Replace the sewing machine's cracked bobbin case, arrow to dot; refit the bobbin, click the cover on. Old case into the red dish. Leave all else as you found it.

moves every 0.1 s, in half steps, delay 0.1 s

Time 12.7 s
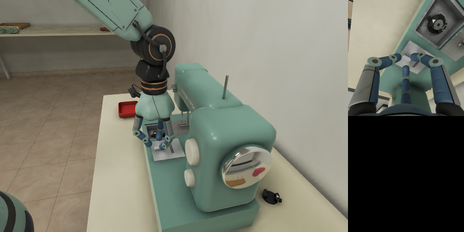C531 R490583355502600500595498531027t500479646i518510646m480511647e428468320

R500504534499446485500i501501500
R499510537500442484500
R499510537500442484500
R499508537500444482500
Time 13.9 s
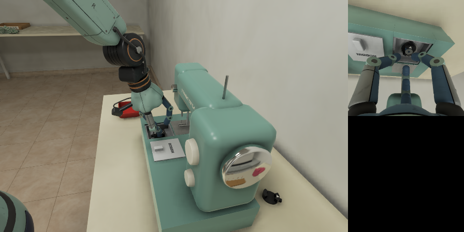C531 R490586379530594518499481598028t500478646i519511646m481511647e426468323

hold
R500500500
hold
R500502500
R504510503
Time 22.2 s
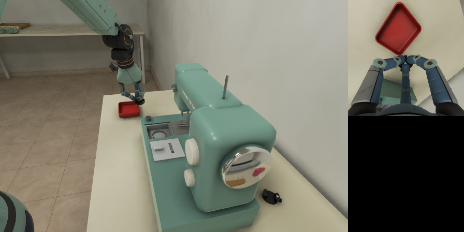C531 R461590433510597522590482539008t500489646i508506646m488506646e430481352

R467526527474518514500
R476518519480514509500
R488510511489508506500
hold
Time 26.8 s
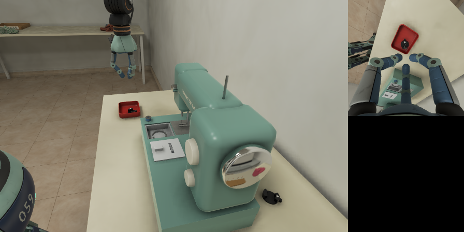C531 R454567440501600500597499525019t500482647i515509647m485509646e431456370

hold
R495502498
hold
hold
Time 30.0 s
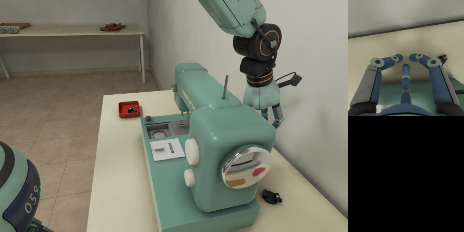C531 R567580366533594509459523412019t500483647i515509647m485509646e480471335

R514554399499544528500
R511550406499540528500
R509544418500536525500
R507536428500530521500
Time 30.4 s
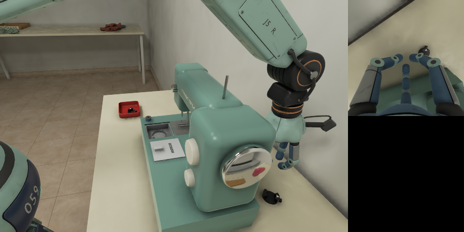C531 R570592344514599501429511430019t500483647i515509647m485509646e488484327

R504526444500524516500
R501518459499518512500
R500510479499508507500
R501504493499502503500
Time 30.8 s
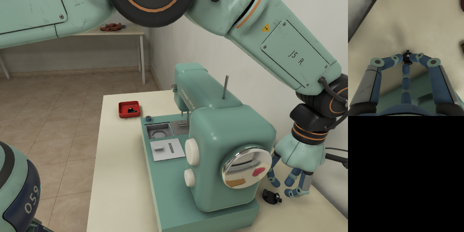C531 R570598331501600500416501445019t500483647i515509647m485509646e493496320

hold
hold
R496514502
R493528504500498500500
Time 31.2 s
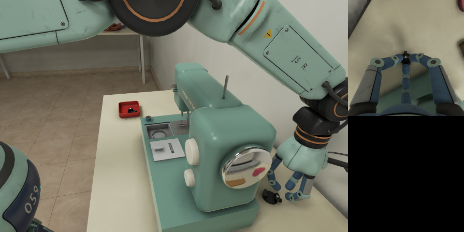C531 R570599330500600500416500446019t500483647i515509647m485509646e493497320

R495534503
R498530501
R500522500
R500512500
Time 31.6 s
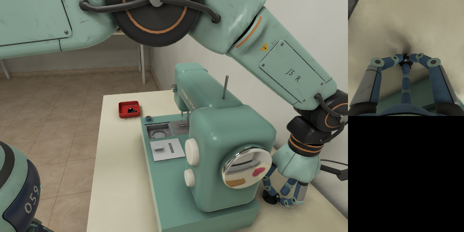C531 R569605330500600500416499445019t500483647i515509647m485509646e494501320

R500508500
hold
hold
Rt500506500i496497500m504498500
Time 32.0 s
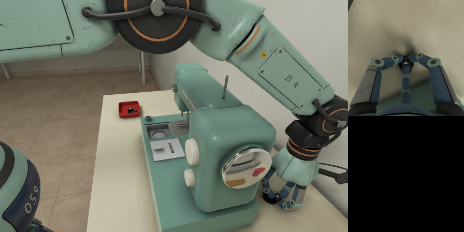C531 R569607330500600500416500445019t500483647i515509647m485509646e494502320

hold
Rt500506500i495497500m504498500
R500502500t500504500i495497500
Rt500500499i495497500m500499500
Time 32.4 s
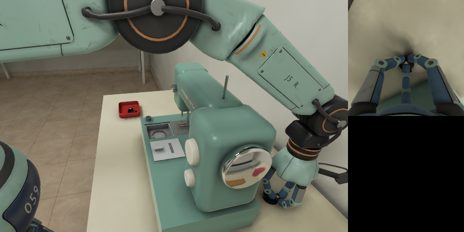C531 R570607330500600500416500445010t500488647i511506647m488508647e494502320

Rt500504497i495498497m505496497
Rt500508495i491496494m510494494
Rt500512495i488494492m514492492
R500500500t500507497i493497495m510495495
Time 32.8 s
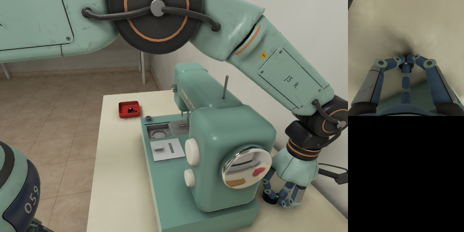C531 R569607330500600500416500445007t500490646i509504646m488507646e494502320

Ri493498496m509494495
hold
Rt500506497i492498496m509493495
hold
R500498500t500507497m510492495
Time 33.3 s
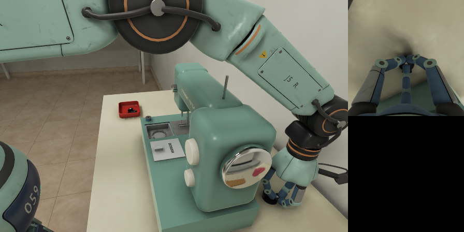C531 R569607330500600500416500445007t500491646i509504646m488508646e494502320

R500482500i491498496
R500462500499496498500m511491494
R502446508499484494500m512491493
R504436516499472489500t500507496
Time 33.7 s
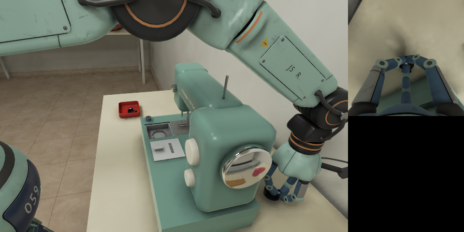C531 R570602330501600499418500443006t500491646i509504646m488507647e493499320

R506428524496458484500i491498495
R502426529494448480500t500508496m512491492
R496426531493442479500i490498495
R492428532491444480500m513491492
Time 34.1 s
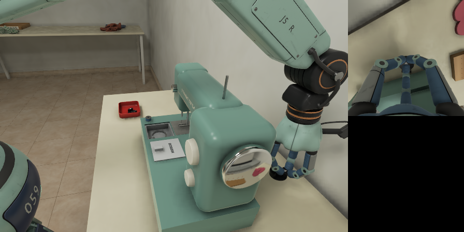C531 R571586336514599499442507419006t500491646i509504645m488507647e489482323

R487428532490444478500i489498495
R483428532489444479500t499508496
R478430532487444480500t499508496
R474430532487444480500
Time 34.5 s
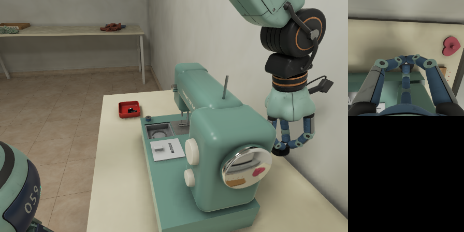C531 R568570343531595501482507402006t500491646i508504646m488507647e479465325

R469428530485444481500
R461428530483444482500
R457430530482446480500
R452430528481446481500
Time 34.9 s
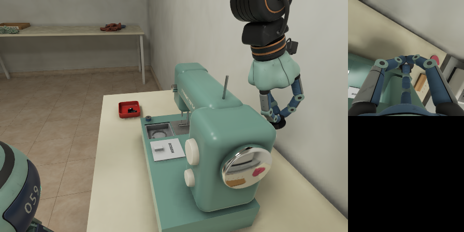C531 R561555349544590506525494403006t500491646i508504646m488507647e467450326

R447430528479446482500
R442432527480446484500
R436436525476446485500t499508496i490499495m513490492
R434442524475446486500
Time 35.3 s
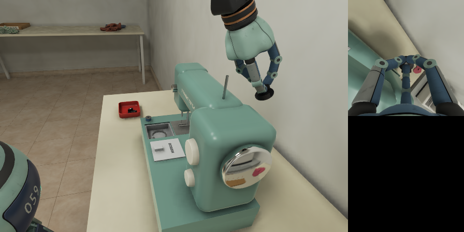C531 R549539356552584512559475423006t500491646i508504646m488507647e451437324

R429450524474446489500
R425458522473446492500
R424468523472446494500
R421478522471446497500
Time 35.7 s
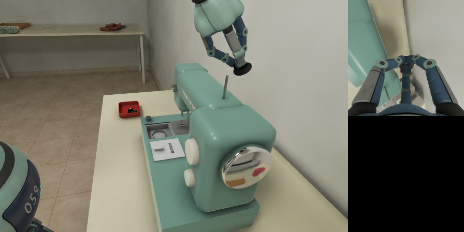C531 R533528361554582517581456461006t500491646i508504646m488507647e435429321

R422488519470448500500
R422496519470448503500
R423504521470446507500
R424510520471446509500t499508496i491500496m514490491
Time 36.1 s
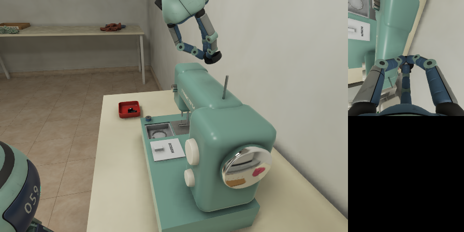C531 R516526365547586519587451506006t500491646i508504646m488507647e424425318

R428516518472446511500
R431522519473446512500
R436526521476446515500t499508496
R439530521475444518500t499508496
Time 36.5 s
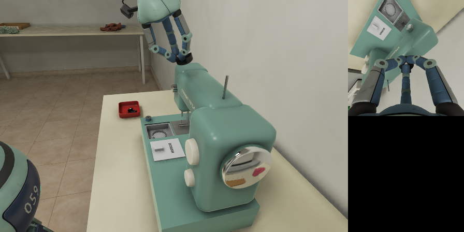C531 R500530369533593516579463549006t500491646i508505646m488507647e419424317

R444534523475446518500t499507496
R449540523478446518500t499507496
R454544525480448522500t499507496
R460546526481452524500t499507496
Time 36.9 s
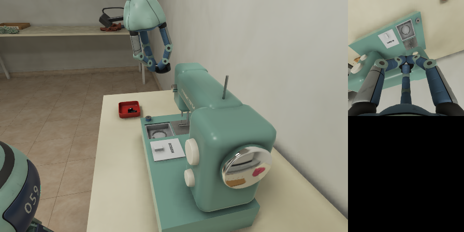C531 R487538373515598509555484582006t500491646i508505646m488507647e423425321

R471542522485460519500t499507496
R480536518490470515500t499507497
R489520508494484510500t499507497m515490491
R496506502t499507497
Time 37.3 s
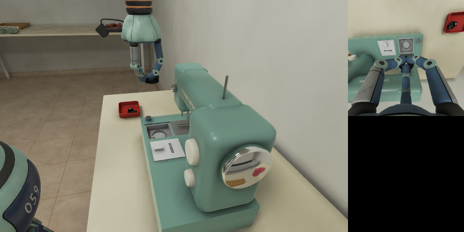C531 R480547377500600501532499595006t500491646i508505646m488507647e431429329

Rt499508496
R500500500502500499500t499508496
R500500500t499508496
Rt499507496i491501496
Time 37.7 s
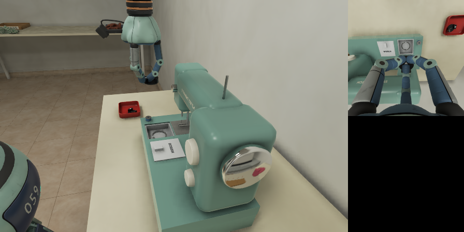C531 R480547378500600501531499595006t500491646i508505646m488507647e432429330

R500500500t499507496
R497508499498500501500t499507496e500510500
R497522499t499507496e499524498
R495536498t499507496e498540496
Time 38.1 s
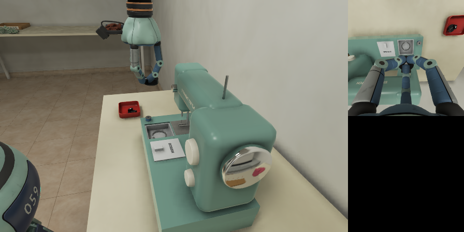C531 R480549377499600500531500595006t500491646i508505646m488507647e432430330

R495542498t499507497e497548495
R500548500t499507497e501552497
R505546502t499507497e501550497
R505542502t499507496m515490490e498546496
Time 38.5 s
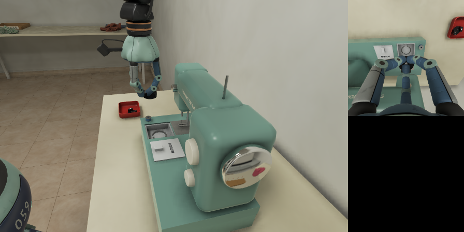C531 R479559377499600500531500595006t500491646i508505646m488507647e432440330

R502534499t499507496e494542494
R500534500t499507496e494542494
R503538501t499507496e498544496
R503538501t499507497i492500497e498542496
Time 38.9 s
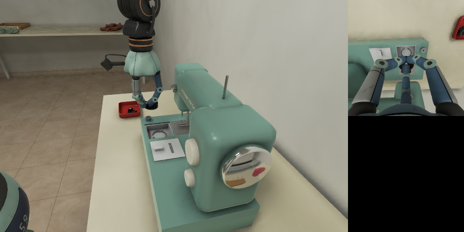C531 R480567377499600500531500595006t500491646i508505646m488507646e431450329

R502538499t499507497e498542496
R500540500t499507497e499542498
R501540502t499507496e500540500
R501542502t499507496e502540499
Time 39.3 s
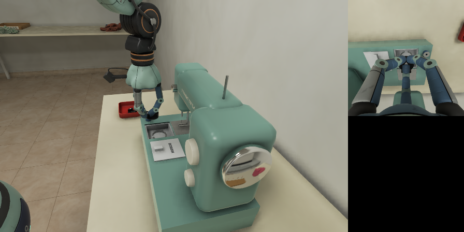C531 R480576377499600500531500595006t500491646i508505646m488507646e431459329

R500540500t499507496e502540499
R500536500t499507496e499538498
R500528500t499507496e497536495
R500516500t499507496e494524494
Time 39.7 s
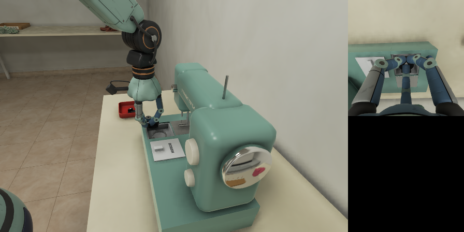C531 R480584377499600500531500595006t500491646i508505646m488507646e431468329

Rt499507497
Rt499507497i491500496
Rt499507497
Rt499507496
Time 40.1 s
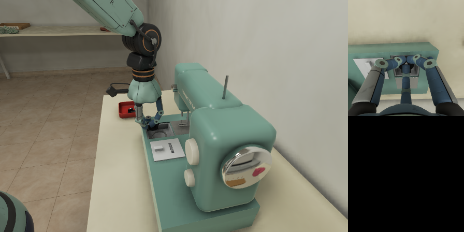C531 R480585378499600500531500595006t500491646i508505646m488507646e431471328

Rt499507496
R510506502502496499500t499507496
R527518504502490499500t499507496
R532524505500490500500t499507496
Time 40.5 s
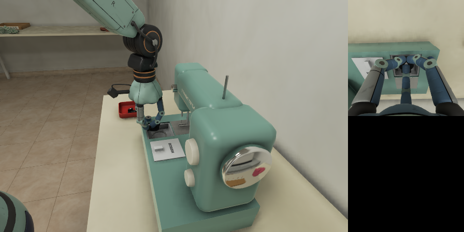C531 R482586378500600501529499596006t500491646i508505646m488507646e431471328

R520524503500494500500t499507497m516490490
R504520500t499507497
R497520499t499507497
R500518500t499507496
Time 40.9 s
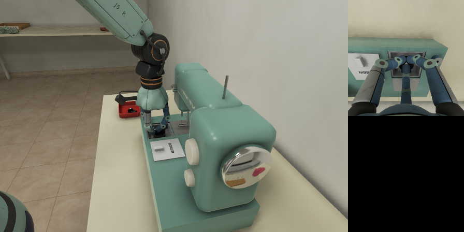C531 R485591378500600501525499597006t500491646i508505646m488507646e435474331

R501514502t499507496
R500510500t499507496
R500508500t499507497
Rt499504498i495500498m509494495
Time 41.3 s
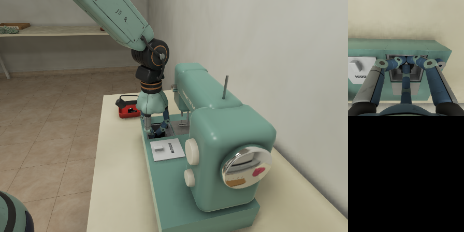C531 R485594378500600501525499597006t500491646i508505646m488507646e437475332

Rt500501500i499500500m501499500
Rt500498500i502501500m498501500
Rt500496500i504502500m497502500
Rt500495499i505503500m497502499
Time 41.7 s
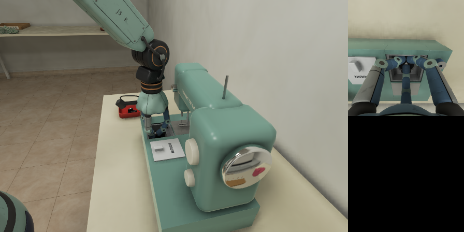C531 R485594378500600501525499597009t500490646i509505646m486509647e437475332

hold
Rt500498500i505503501m498501500
Ri505502501m501499500
Ri506502501
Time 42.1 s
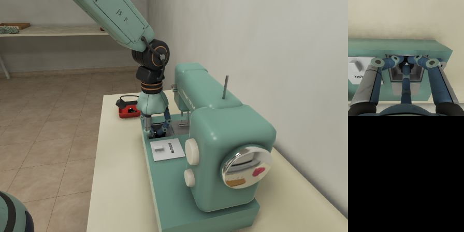C531 R485594378500600501525499597015t500485646i510507645m484510646e437475332

R498498501i506502502
R498486501
R498470501499498498500t500493500i512504502m496503500
R498458505500496496500t500492500m495503500
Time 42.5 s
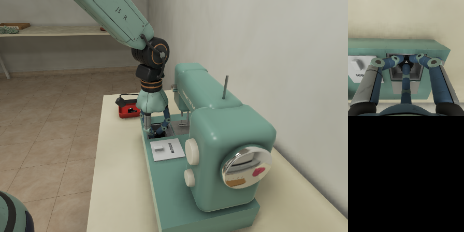C531 R485592378500600501525499597018t500485646i515509646m485509646e436475332

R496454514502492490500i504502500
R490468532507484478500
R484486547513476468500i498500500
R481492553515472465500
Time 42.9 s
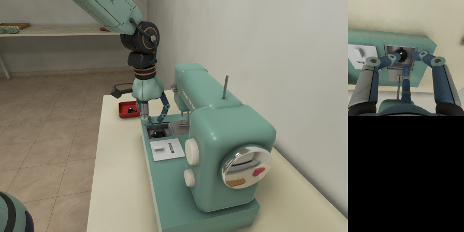C531 R484584384512599505515493599031t500477646i521512646m480512646e430471329

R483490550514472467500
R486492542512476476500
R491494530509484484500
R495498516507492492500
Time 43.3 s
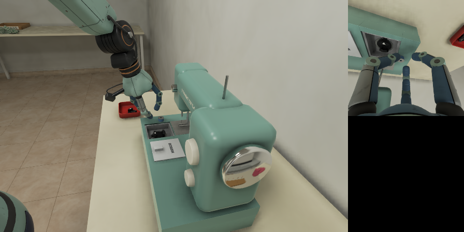C531 R481582394530594518494483598030t500477646i520512646m480512646e425468327

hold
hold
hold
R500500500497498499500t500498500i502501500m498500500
